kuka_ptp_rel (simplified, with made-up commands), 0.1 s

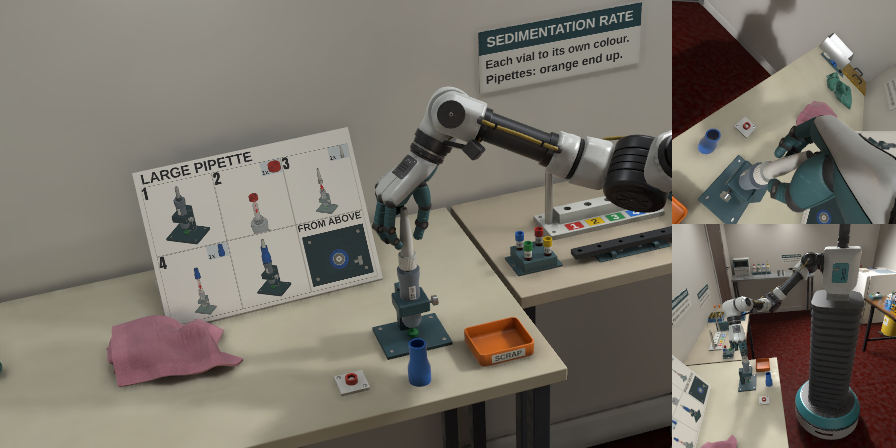R joints 29 40 82 59 -83 -35, 527 -434 1013, -1 0 -100, 84 54 -1, 26, tips 15 27 124, 24 68 125, 7 67 125, -10 42 61, -22 40 55. Torso joints 454. Base. Camera 384 1065 1910, 15 -86 -50, -99 -12 -10

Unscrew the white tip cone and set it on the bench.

PTP_REL {A1 -2.33, A2 -1.44, A3 3.52, A4 -8.24, A5 1.47, A6 11.84}
GRIP(25.8)
